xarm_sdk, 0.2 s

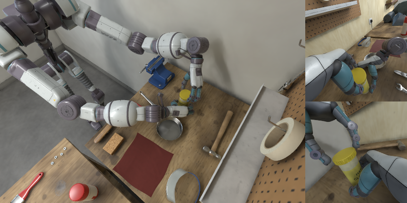R 911 260 953, -19 77 -61, 97 24 0, 67, tips 22 15 153, 30 103 155, 6 102 155. L 912 266 1074, -13 -21 -97, -83 56 -1, 70, tips 22 -15 153, 30 -104 155, 6 -108 154. Camera 1087 -232 1812, -34 39 -86, 79 62 -3
right.set_servo_cartesian([910.8, 259.7, 953.5, -179.8, -52.1, 103.8])
right.set_gripper_position(478)
right.move_thumb(21.6, 14.8, 152.8)
right.move_index(29.6, 102.9, 154.7)
right.move_middle(6.0, 101.5, 154.5)
left.set_servo_cartesian([911.5, 266.1, 1073.7, -179.4, -14.5, -124.1])
left.set_gripper_position(502)
left.move_thumb(21.9, -15.1, 153.5)
left.move_index(29.7, -103.9, 155.1)
left.move_middle(6.0, -107.7, 154.5)

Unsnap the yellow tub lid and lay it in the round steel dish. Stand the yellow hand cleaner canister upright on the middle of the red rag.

right.set_servo_cartesian([910.7, 260.1, 954.5, -179.9, -52.1, 103.8])
right.set_gripper_position(421)
right.move_thumb(21.6, 18.8, 152.8)
right.move_index(29.6, 97.9, 154.7)
right.move_middle(6.0, 96.5, 154.5)
left.set_servo_cartesian([907.0, 260.7, 1064.7, -179.4, -14.7, -124.2])
left.set_gripper_position(512)
left.move_thumb(20.9, -13.1, 153.5)
left.move_index(29.7, -103.9, 154.0)
left.move_middle(6.0, -103.7, 154.5)
